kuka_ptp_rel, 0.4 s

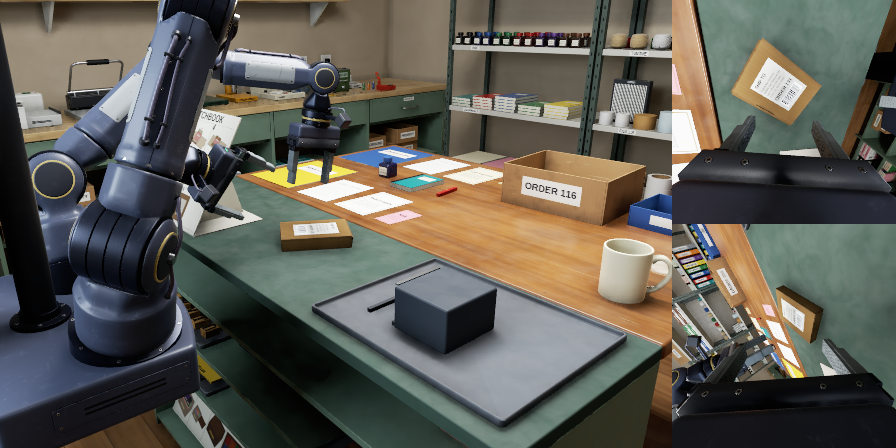R joints -42 37 21 128 -106 67 -116, 399 56 154, 86 7 -50, -50 30 -82, 110. L joints -8 54 19 54 -31 92 -64, 569 103 142, -18 4 -98, -98 1 18, 81. Torso joints 451. Base. Camera -141 -934 481, 57 75 -34, 79 -61 -2

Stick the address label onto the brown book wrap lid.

L: PTP_REL {A1 -0.24, A2 -0.09, A3 -0.09, A4 -0.13, A5 -0.22, A6 0.10, A7 0.04}
L: GRIP(109.8)
